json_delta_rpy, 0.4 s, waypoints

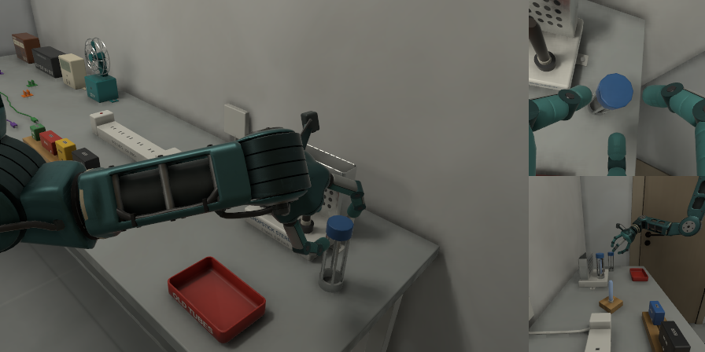R 492 149 989, 58 35 -73, 46 -89 -5, 54, tips 0 -35 152, 31 18 152, -31 18 153. Base. Camera 355 -341 1352, 7 86 -51, 100 -6 4

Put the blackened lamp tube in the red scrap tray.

{"arm": {"position": {"x": -44.3, "y": 80.4, "z": -46.2}, "rotation": {"roll": 11.3, "pitch": -25.2, "yaw": 4.2}, "index": {"index_x": -0.2, "index_y": 0.4, "index_z": -0.1}, "middle": {"middle_x": -0.1, "middle_y": -0.3, "middle_z": 0.1}}, "base": {"forward": 0.2, "left": 0.0, "turn_left": 0.0}}
